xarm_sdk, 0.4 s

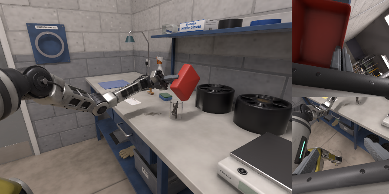R 288 -47 1266, -11 81 -58, 99 13 -1, 110. L 427 651 1127, 91 -32 25, -39 -53 75, 2. Camera 480 -103 1287, -25 91 -33, 96 26 -2
right.set_servo_cartesian([288.3, -47.5, 1266.3, -179.2, -54.4, 96.8])
right.set_gripper_position(850)
left.set_servo_cartesian([426.9, 650.6, 1127.4, 71.5, -37.3, 82.4])
left.set_gripper_position(15)

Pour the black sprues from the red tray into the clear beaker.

left.set_servo_cartesian([413.4, 661.7, 1124.4, 62.6, -32.8, 87.6])
left.set_gripper_position(0)
